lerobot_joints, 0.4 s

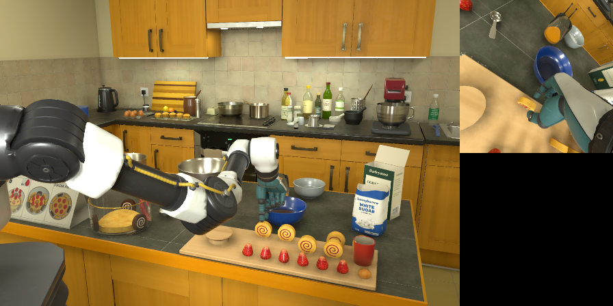R joints 33 46 62 34 -78 9, 473 -619 76, -20 11 -97, 85 -47 -23, 19, tips 15 23 124, 15 70 126, 6 44 74, -10 40 66, -22 39 60. Torso joints 446. Base. Camera -592 -362 557, 96 -14 -25, -15 -99 -1
{"j1.pos": 33.0, "j2.pos": 46.0, "j3.pos": 61.6, "j4.pos": 34.3, "j5.pos": -77.8, "j6.pos": 8.6, "grip.pos": 19, "thumb_x.pos": 14.8, "thumb_y.pos": 23.3, "thumb_z.pos": 124.1, "index_x.pos": 14.8, "index_y.pos": 70.1, "index_z.pos": 125.6, "middle_x.pos": 6.5, "middle_y.pos": 44.0, "middle_z.pos": 74.0, "ring_x.pos": -9.9, "ring_y.pos": 40.4, "ring_z.pos": 66.1, "little_x.pos": -21.6, "little_y.pos": 38.7, "little_z.pos": 59.8, "t1.pos": 445.7, "forward.pos": 0.0, "left.pos": 0.0, "turn_left.pos": 0.0}

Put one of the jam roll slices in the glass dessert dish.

{"j1.pos": 32.7, "j2.pos": 44.8, "j3.pos": 58.9, "j4.pos": 33.8, "j5.pos": -74.9, "j6.pos": 7.1, "grip.pos": 20, "thumb_x.pos": 14.9, "thumb_y.pos": 23.2, "thumb_z.pos": 124.1, "index_x.pos": 14.7, "index_y.pos": 70.3, "index_z.pos": 125.6, "middle_x.pos": 6.4, "middle_y.pos": 43.8, "middle_z.pos": 73.3, "ring_x.pos": -9.9, "ring_y.pos": 40.0, "ring_z.pos": 65.6, "little_x.pos": -21.4, "little_y.pos": 38.6, "little_z.pos": 59.8, "t1.pos": 445.7, "forward.pos": 0.0, "left.pos": 0.0, "turn_left.pos": 0.0}
